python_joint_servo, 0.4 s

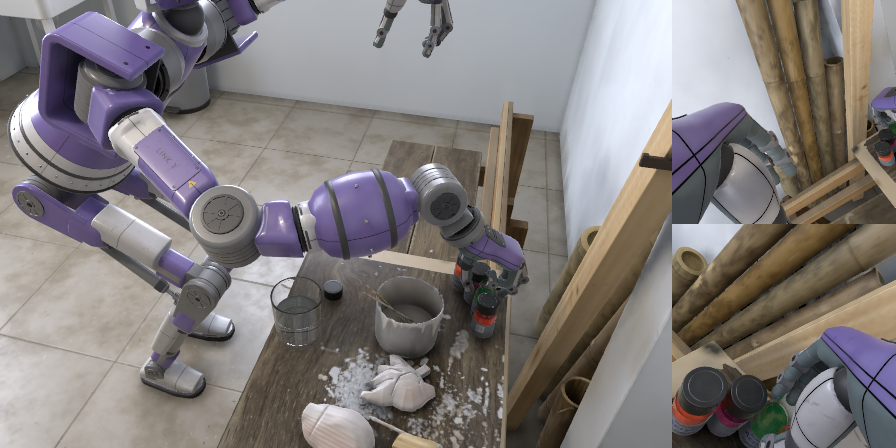R joints 108 34 -56 68 56 -63 12, 743 -202 286, 0 0 -100, 97 26 0, 34, tips 15 19 124, 24 67 126, 6 71 125, -10 40 66. L joints 156 21 -75 94 78 -101 70, 567 6 590, 0 0 -100, -100 0 0, 63, tips 15 12 123, 23 -68 128, 4 -64 120, -14 -65 121. Torso joints 160. Camera 677 -895 942, -20 75 -63, 97 26 0
right.servo_j([1.883, 0.588, -0.984, 1.186, 0.981, -1.104, 0.215])
right.gripper.move(0.034)
right.move_thumb(0.015, 0.019, 0.124)
right.move_index(0.024, 0.067, 0.126)
right.move_middle(0.006, 0.071, 0.125)
right.move_ring(-0.010, 0.040, 0.066)
left.servo_j([2.721, 0.367, -1.304, 1.641, 1.367, -1.765, 1.226])
left.gripper.move(0.063)
left.move_thumb(0.015, 0.012, 0.123)
left.move_index(0.023, -0.068, 0.128)
left.move_middle(0.004, -0.064, 0.120)
left.move_ring(-0.014, -0.065, 0.121)
torso.move(0.160)

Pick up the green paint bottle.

right.gripper.move(0.019)
right.move_thumb(0.015, 0.027, 0.124)
right.move_index(0.024, 0.057, 0.126)
right.move_middle(0.007, 0.062, 0.125)
left.gripper.move(0.042)
left.move_index(0.021, -0.045, 0.121)
left.move_middle(0.005, -0.043, 0.106)
left.move_ring(-0.011, -0.041, 0.110)
